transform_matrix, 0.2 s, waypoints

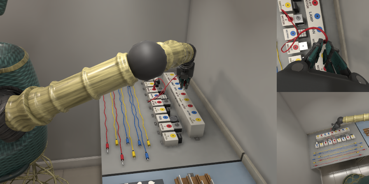R 898 -65 159, 27 32 -91, 76 -66 -1, 12. Base. Camera 175 -1055 810, 36 78 -51, 91 -42 1
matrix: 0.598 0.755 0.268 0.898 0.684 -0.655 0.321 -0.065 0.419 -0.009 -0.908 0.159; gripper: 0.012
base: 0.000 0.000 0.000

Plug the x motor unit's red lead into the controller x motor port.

matrix: 0.588 0.755 0.289 0.898 0.690 -0.655 0.308 -0.064 0.422 0.019 -0.907 0.152; gripper: 0.000
